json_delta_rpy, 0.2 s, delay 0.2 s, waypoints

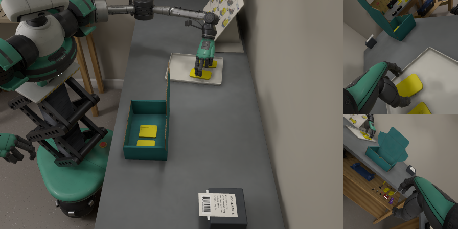R 361 -424 167, 20 15 -97, 80 54 25, 48, tips 15 15 124, 24 78 125, 6 78 125, -10 40 66, -22 39 59. L 598 371 47, 0 1 -100, -23 97 1, 68, tips 15 -5 124, 24 -88 126, 6 -88 125, -10 -40 66, -21 -39 60. Base. Camera 1050 -688 973, -34 59 -73, 87 49 -1

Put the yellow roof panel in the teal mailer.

{"right": {"position": {"x": 0.6, "y": 0.0, "z": -0.7}, "rotation": {"roll": -0.2, "pitch": 0.2, "yaw": 0.1}, "thumb": {"thumb_x": 0.1, "thumb_y": 0.1, "thumb_z": 0.0}, "middle": {"middle_x": 0.2, "middle_y": -0.5, "middle_z": -0.2}, "ring": {"ring_x": 0.0, "ring_y": 0.0, "ring_z": -0.2}, "little": {"little_x": 0.5, "little_y": -0.3, "little_z": 0.0}}, "left": {"position": {"x": 0.1, "y": 0.0, "z": -19.9}, "thumb": {"thumb_x": -0.1, "thumb_y": -0.3, "thumb_z": 0.0}, "index": {"index_x": 0.0, "index_y": -0.2, "index_z": 0.0}, "middle": {"middle_x": 0.0, "middle_y": -0.2, "middle_z": 0.0}, "ring": {"ring_x": -0.2, "ring_y": -0.3, "ring_z": 0.7}, "little": {"little_x": 0.4, "little_y": -0.2, "little_z": -0.5}}, "base": {"forward": -0.1, "left": -0.2, "turn_left": 0.0}}
